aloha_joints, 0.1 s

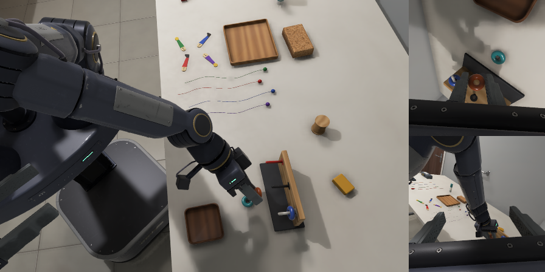R joints -15 16 -14 119 77 74 22, 377 -2 343, 1 100 -7, 91 2 41, 110. L joints -41 62 -66 114 129 27 -46, 555 270 72, 64 13 -76, -74 39 -55, 29. Torso joints 507. Camera 650 107 711, -38 27 -88, 71 70 -10
[-0.708, 1.079, -1.157, 1.994, 2.245, 0.470, -0.801, 0.26, -0.254, 0.286, -0.241, 2.085, 1.342, 1.299, 0.389, 1.00, 0.507]

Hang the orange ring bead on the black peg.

[-0.689, 1.052, -1.160, 1.988, 2.208, 0.468, -0.797, 0.00, -0.254, 0.286, -0.241, 2.084, 1.342, 1.299, 0.389, 1.00, 0.507]
